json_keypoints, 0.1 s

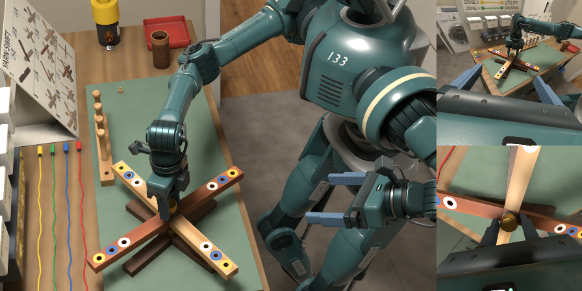R 516 80 119, 1 2 -100, -68 -73 -2, 44. L 297 346 330, 64 -66 -39, -75 -66 -12, 110. Base. Camera 770 1023 1221, -27 -68 -69, -93 37 0
{"right": {"points": [514.3, 77.7, 239.2, 537.8, 103.3, 119.9, 493.7, 56.4, 118.6]}, "left": {"points": [220.3, 425.1, 376.8, 248.8, 303.0, 322.8, 345.8, 388.3, 337.7]}, "base": [0.0, 0.0, 0.000]}

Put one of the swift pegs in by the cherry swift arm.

{"right": {"points": [514.4, 77.4, 240.7, 527.7, 109.6, 121.4, 504.5, 49.5, 120.0]}, "left": {"points": [220.3, 425.1, 376.7, 248.8, 303.0, 322.6, 345.7, 388.3, 337.6]}, "base": [-0.2, 0.0, 0.000]}
